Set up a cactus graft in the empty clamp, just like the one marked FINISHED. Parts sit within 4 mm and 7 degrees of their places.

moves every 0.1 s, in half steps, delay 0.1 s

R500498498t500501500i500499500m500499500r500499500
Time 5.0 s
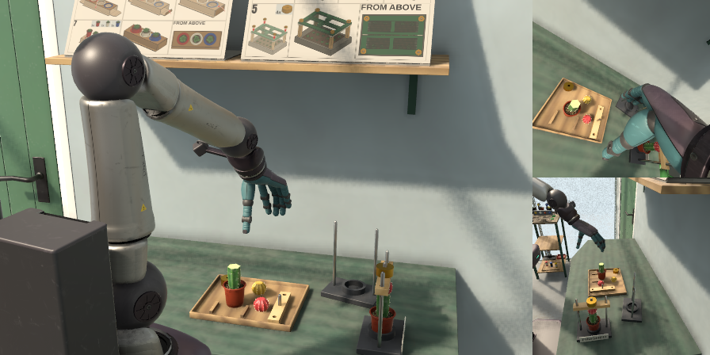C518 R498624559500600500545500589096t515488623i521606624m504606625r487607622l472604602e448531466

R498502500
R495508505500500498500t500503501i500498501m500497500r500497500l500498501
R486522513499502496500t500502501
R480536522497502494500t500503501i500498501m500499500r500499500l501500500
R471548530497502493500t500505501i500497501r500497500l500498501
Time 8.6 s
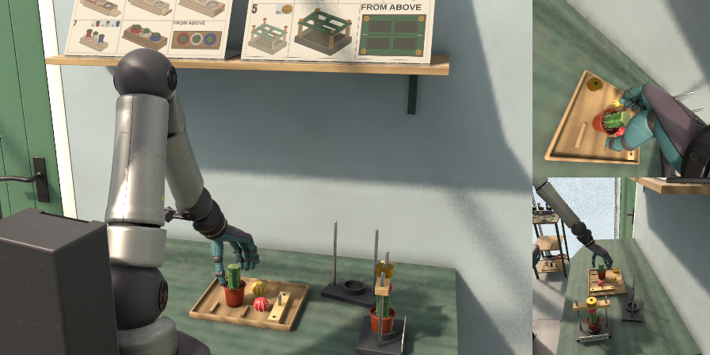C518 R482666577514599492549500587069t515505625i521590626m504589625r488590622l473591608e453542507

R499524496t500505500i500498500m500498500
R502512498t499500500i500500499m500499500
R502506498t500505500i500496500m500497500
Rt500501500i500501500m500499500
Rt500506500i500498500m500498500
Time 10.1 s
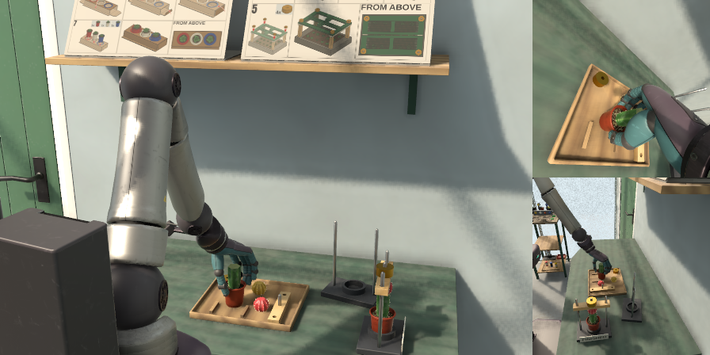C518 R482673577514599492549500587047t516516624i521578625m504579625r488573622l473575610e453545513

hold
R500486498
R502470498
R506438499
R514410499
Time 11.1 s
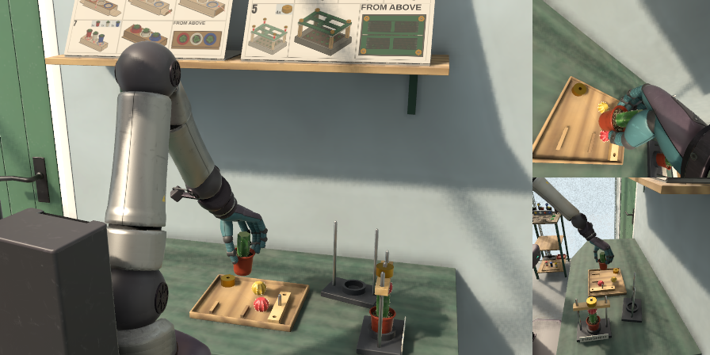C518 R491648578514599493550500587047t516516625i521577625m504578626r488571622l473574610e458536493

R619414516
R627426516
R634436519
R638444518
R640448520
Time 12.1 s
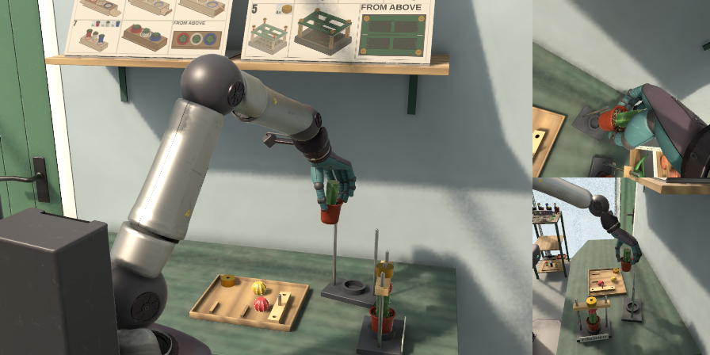C518 R541624587513599492549500587047t516516625i521577625m504578626r488571622l473574610e483543492

R558508505
R527510503t499511498m501494499
hold
hold
hold
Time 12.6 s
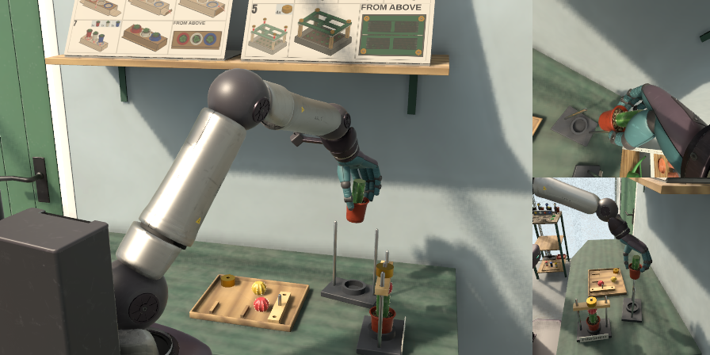C518 R554625588513599492549500587047t515516624i521577625m504578626r488571622l473574610e491548495

R500498498
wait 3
R498498498
hold
hold
R498506500498500498500
R498520500497500496500
R498544500497500493500
R496568501497500493500
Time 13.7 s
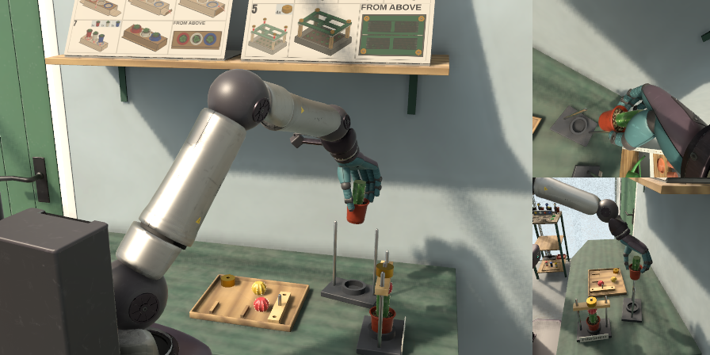C518 R554626589514599492550500587047t515516624i521577625m505578626r488571622l473574610e491548495

R498590500497500494500
R498604500t501511499i499495500
R500610498
R497614496
R499614496
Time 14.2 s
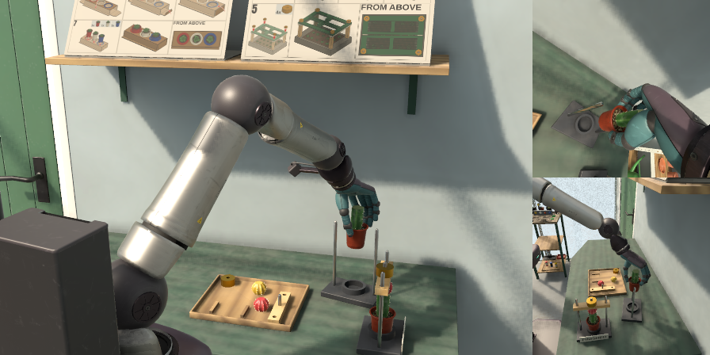C518 R554644589517598490549501587047t516516624i521577625m505578626r488571622l473574610e492552502

R498612498
R498596498
R498576498
R499552496
R499536496
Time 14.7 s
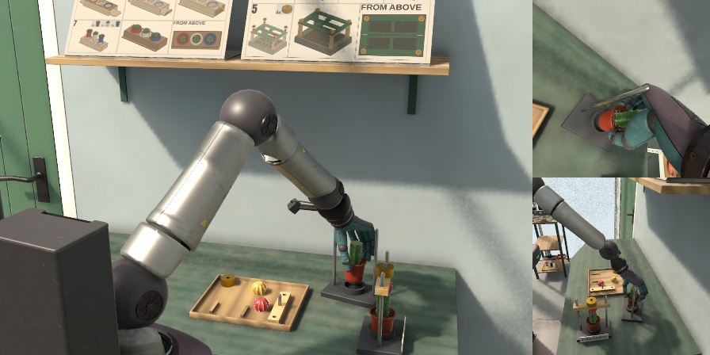C518 R554666589517598489549501587047t516516624i521577626m505578626r488571622l473574610e495560511

R499522496
R498512498
hold
hold
hold
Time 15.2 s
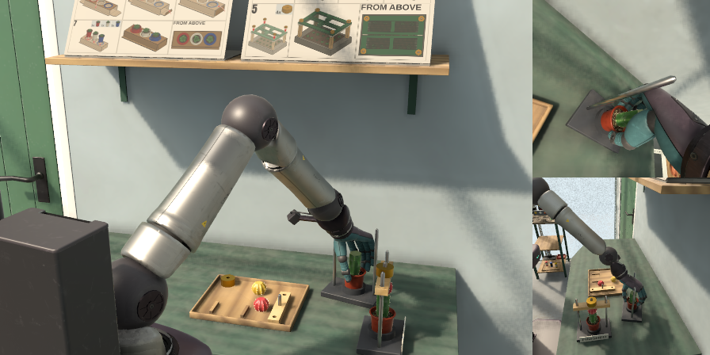C518 R554671589518598490549500587047t516516624i521577626m505578626r488571622l473574610e495562514

R500500498t500509499i500496500m500495499
Rt500503500i500499500m500498500
Rt500499500i500501500m500501500r500501500l500501500
Rt500497500i500503500m500503500r500504500l500504500
Rt500495500i500505500m500505500r500506500l500506500
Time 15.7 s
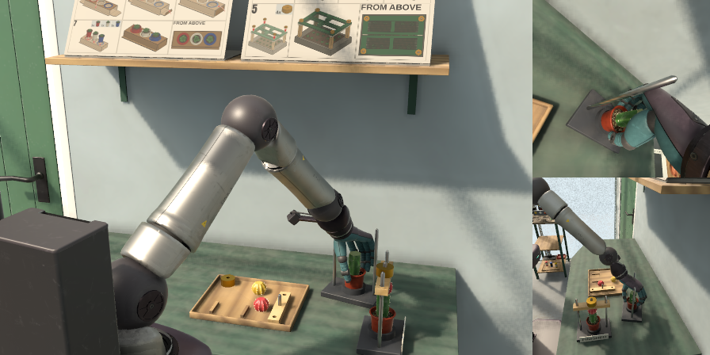C518 R554671589518598490549500587050t516514625i521579626m504579626r488572622l473574610e495562514

Rt500492500i500507500m500507500r500513500l500510500
Rt499495500m500504500
Ri500502500
R500496498l500504500
R500484498t500501500
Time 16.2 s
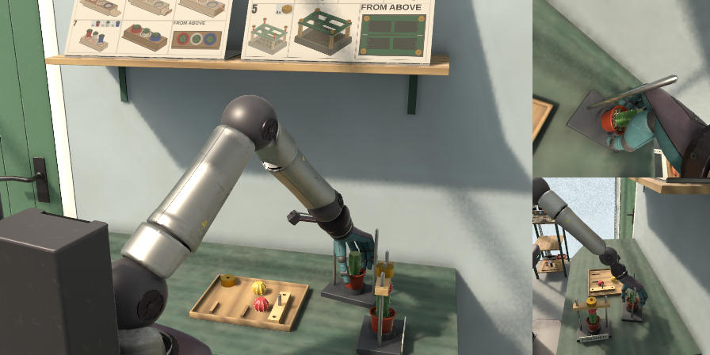C518 R554671589518598490549500587063t515508625i521585626m504585626r488585622l473585610e495562514

R500468498t500501500r500501500
R500436498i500501500l500501500
R500406498t500499500m500501500r500501500
R500378500e493456444
R500362498r500501500e491454441
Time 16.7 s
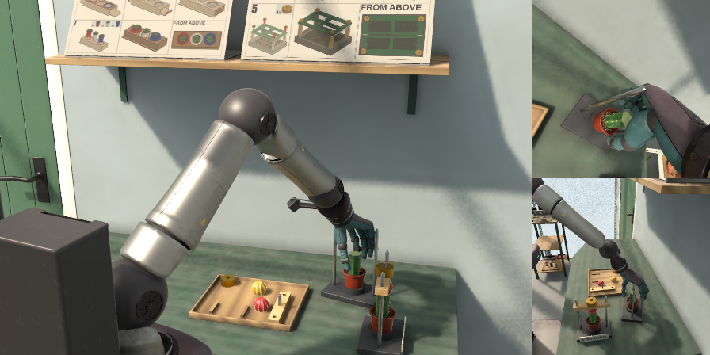C518 R554660589518598490550500587063t515508625i521586626m504586626r488586622l472588610e494558510

R495354497500498500500e486456439
R484356493500496502500i500501500r500499500e480456441
R456380482501488504500i500500499r500499500l500502499e475454435
R423416472503480507500i500501500r500498500l500499500
R399474462504474509500t500505500i500499500m500498500r500499500
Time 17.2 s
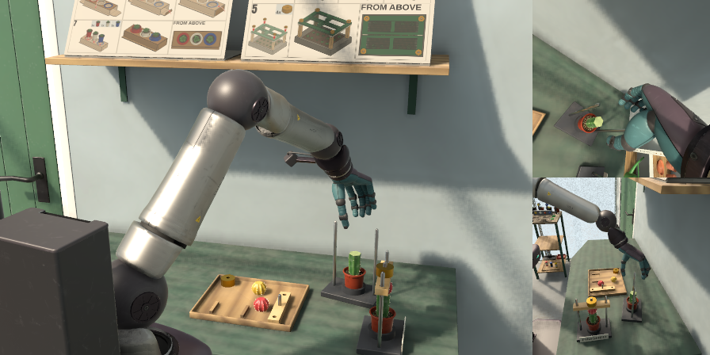C518 R550633588517598491546500589064t515507625i521586625m504586626r488586622l473588610e491549497

R388524458504470511500t500503500i500497500m500497500r500498500l500500499
R386564457504470511500t500503500m500499500l499501499
R388584458504470511500i500497500m500498500r500498500l499502499
R390592460504470511500t500503500l499502498
R392594460503472514500t500502500i500498500m500497500r500498500l499504498
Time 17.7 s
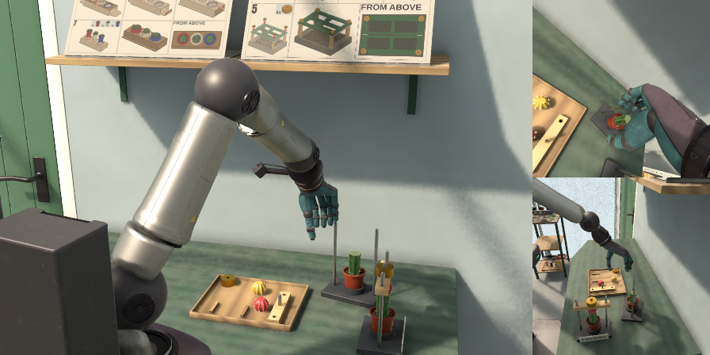C518 R528641580511599497527500596057t515511625i521583625m504584626r488584622l473583611e487543486

R392594460503472514500t500504500i500498500l500500498
R393592462502472512500t500499500i500499500m500499500r500498500l500499499
R397588463502472512500t500504500i500497500m500498500l500498500
R408580465502474510500t500499500i500499500m500499500
R428564473500480508500t500504500i500498500m500498500r500499500
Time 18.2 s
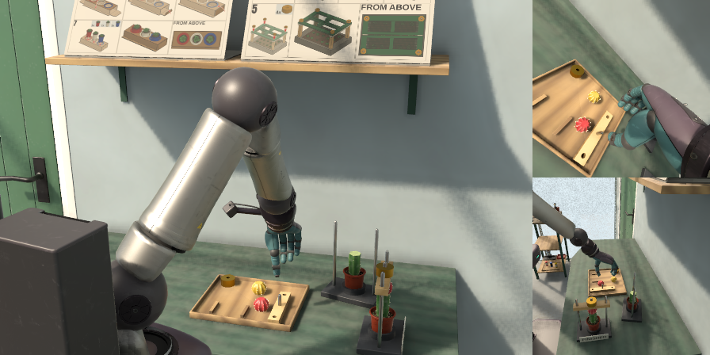C518 R506660573504600500508500600051t515515625i521580625m504581626r488581622l473583609e494546483

R450544481501486506500t500499500i499500500
R471524489i499500500
Ri500501500
Ri501500500
hold
